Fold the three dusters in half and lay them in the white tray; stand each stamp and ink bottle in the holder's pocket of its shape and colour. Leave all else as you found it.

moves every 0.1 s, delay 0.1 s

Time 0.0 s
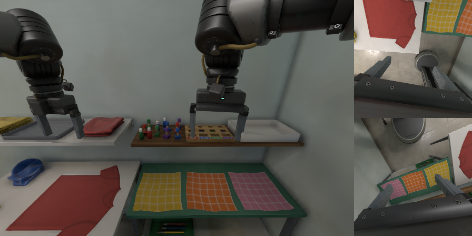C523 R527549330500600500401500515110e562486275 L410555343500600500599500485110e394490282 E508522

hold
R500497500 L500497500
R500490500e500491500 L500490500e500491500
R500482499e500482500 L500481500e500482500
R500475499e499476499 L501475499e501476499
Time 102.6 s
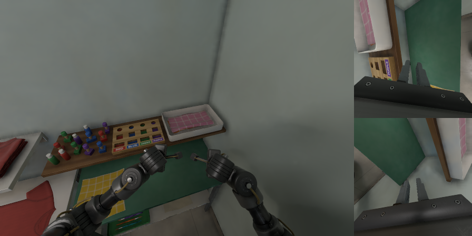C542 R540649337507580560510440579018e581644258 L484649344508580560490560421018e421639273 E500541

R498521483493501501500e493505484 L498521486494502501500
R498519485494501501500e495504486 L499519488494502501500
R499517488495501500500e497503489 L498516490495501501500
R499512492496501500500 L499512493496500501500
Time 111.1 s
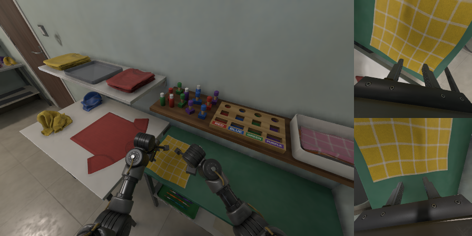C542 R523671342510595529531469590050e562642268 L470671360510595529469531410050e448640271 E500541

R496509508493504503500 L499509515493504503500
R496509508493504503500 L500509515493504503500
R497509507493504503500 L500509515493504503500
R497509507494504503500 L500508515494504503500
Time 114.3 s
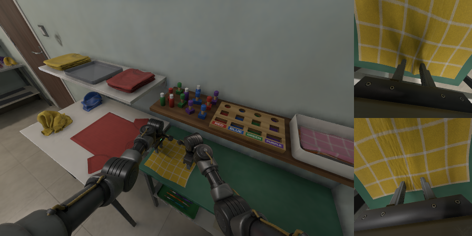C542 R520684351500600500548500588039e547635279 L471684378500600501452500412035e452614304 E500541

L500503500500500500497
R501503500500500500497
L500503499500500500497
R501503500500500499497
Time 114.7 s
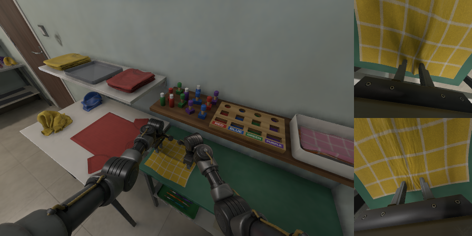C542 R520683351500600500548500588035e547635279 L472684378500600501451500413031e452614304 E500541

L500503500499500499497
R501503500500500500497
L500503500500500500497
R501503501500500500497
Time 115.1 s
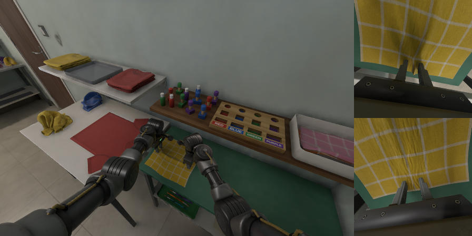C542 R520684351500600500548500588031e547635279 L472684378500600500451500413027e452613305 E500541

L499503499500500500497
R501503500500500500497
L500503500499499500497
R500503500500500500497
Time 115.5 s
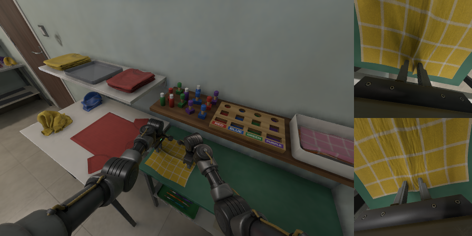C542 R520684351500600500548500588027e547635279 L471684378500600501451501413022e452614304 E500541

L500503500500500500497
R501503500500500500497
L499503499500500500497
R501503500500500500497
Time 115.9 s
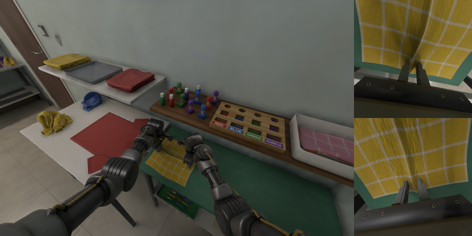C542 R520684351500600500548500588023e547635279 L472684378500600501452500412018e452614304 E500541

L500503500499500500497
R501503500500500499497
L500503500500500500497
R501503500500500500497
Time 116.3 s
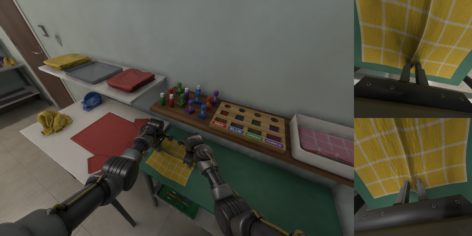C542 R520684351500600500548500588019e547635279 L472684378500600500452500413014e452613305 E500541

L499503500500500500497
R501503500500500500497
L500503500499500500497
R501504500500500500497
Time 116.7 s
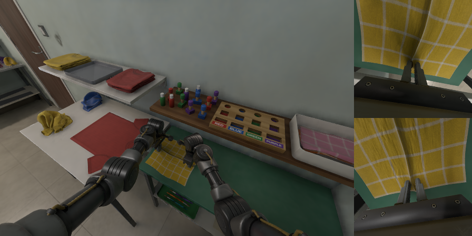C542 R520684351500600500548500588015e547635279 L471684378500600500451500413010e452614305 E500541

hold
R501503500500500500497
L500503500500500499497
R501504501499500499497
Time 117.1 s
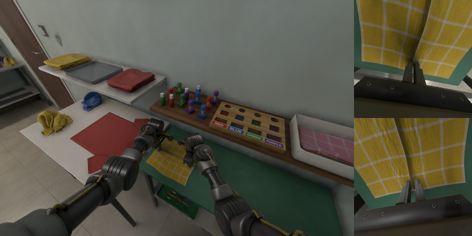C542 R520684351500600501548500588011e547635279 L472684378500600500451500413005e452613305 E500541

hold
R501503500500500500497
hold
L499503500500500500506
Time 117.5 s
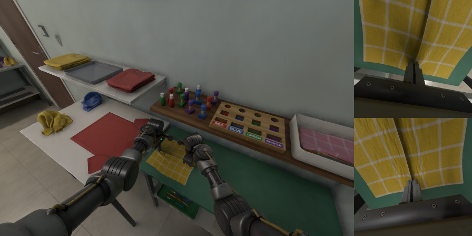C542 R520684351500600500548500588002e547635280 L472684378500600500451500413003e452614305 E500541

hold
hold
hold
hold
R500501498 L499501498500499500500
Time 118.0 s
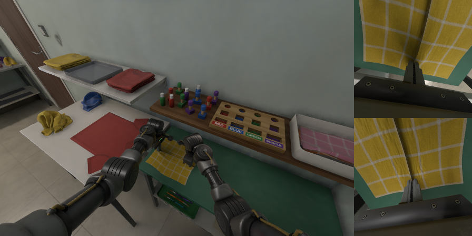C542 R520684351500600500548500588002e547635279 L471684378500600500451500413003e452614304 E500541

R499498496500499499500 L498498495
R498494493501498499500 L496494491501499500500
R497490492502498499500 L495490488502498500500
R498489492503498499500 L496489486502497499500
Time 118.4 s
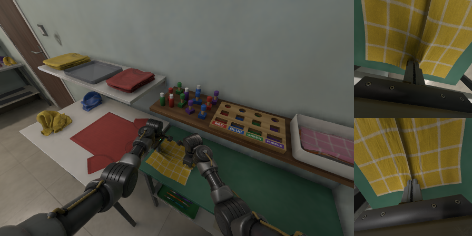C542 R519682349501600501547499588002e547636277 L471682375501600501453501412003e451618300 E500541

R500490493503497498500 L497490485503497498500
R502492494504496498500 L498492485504496498500
R502492494505495497500 L499493485506495498500
R504492493507495497500 L500492485507495497500
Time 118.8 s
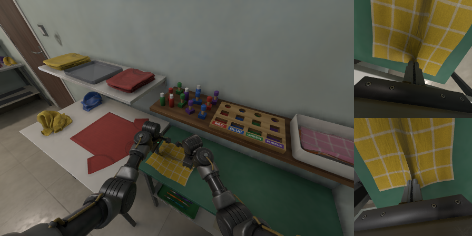C542 R519678346503600507542493590002e549638274 L470678369503600507458507410003e450627291 E500541

R505492493507495497500 L500492485507495497500
R505492493507495497500 L501492485507495497500
R505492494507495497500 L501492486506495497500
R505492494506495498500 L501492486506495497500
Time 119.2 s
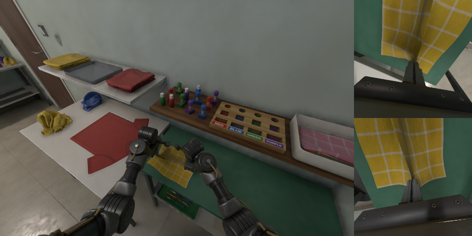C542 R521674344507598517535482592002e554641270 L470674363506598517465518408003e449635281 E500541

R505491495506495498500 L502492486506496498500
R504490494505496498500 L502491486506496498500
R504491494505496498500 L502491486505496498500
R504491495505496498500 L502491487505495498500
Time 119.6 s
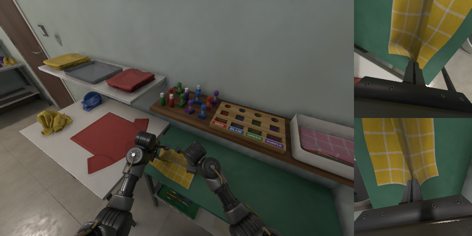C542 R523671341508596526529473592002e560642267 L470670357508596526471528408003e448640272 E500541

R504490495506495498500 L502491487505495498500
R504490494506496499500e508503493 L501490487505496499500
R504490494505496499500e508503493 L502490486505496499500
R504490494505496499500e509502494 L502490486505496499500
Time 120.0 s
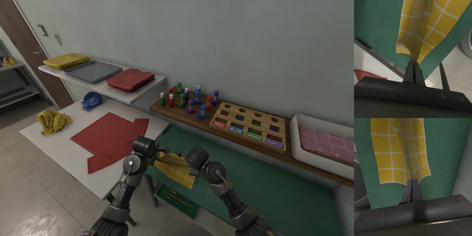C542 R525667339508594534522465591002e564644265 L471666352508594534478535409003e445643265 E500541

R505489495505496499500 L502490487505496498500e483505489
R505489495505496499500 L503489487505496499500e480504491
R504489494505495498500 L503489487506496499500
R504490494505496499500 L503489487505496499500
